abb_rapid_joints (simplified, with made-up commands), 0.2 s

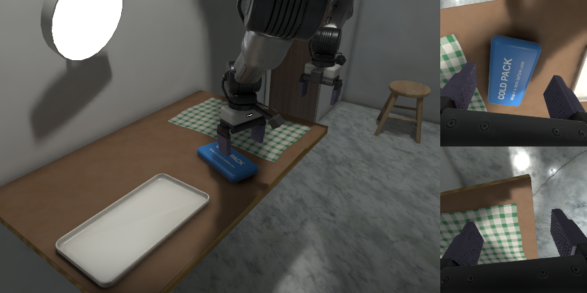R joints -42 13 -67 104 -34 -77 13, -120 14 869, 0 0 -100, -86 51 0, 94. L joints -3 64 -75 120 13 -57 29, 104 310 858, 0 0 -100, 74 67 0, 94. Torso joints 568. Base. Camera 66 1076 1308, 10 -85 -52, -99 -12 0
T_ROB_R: MoveAbsJ [-41.8,12.7,-67.4,103.6,-34.3,-77.0,12.6], v10, fine, tool0;
T_ROB_R: g_MoveTo 94.0;
T_ROB_L: MoveAbsJ [-2.7,63.9,-75.4,119.8,12.6,-57.1,28.9], v10, fine, tool0;
T_ROB_L: g_MoveTo 94.0;
Set_torso [567.8];
Set_base [0.0,0.0,0.0];

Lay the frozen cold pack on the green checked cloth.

T_ROB_R: MoveAbsJ [-41.8,12.8,-67.3,103.7,-34.3,-77.0,12.5], v10, fine, tool0;
T_ROB_L: MoveAbsJ [-2.0,62.6,-75.4,118.8,13.2,-57.6,28.2], v40, fine, tool0;
Set_base [0.1,0.1,0.0];
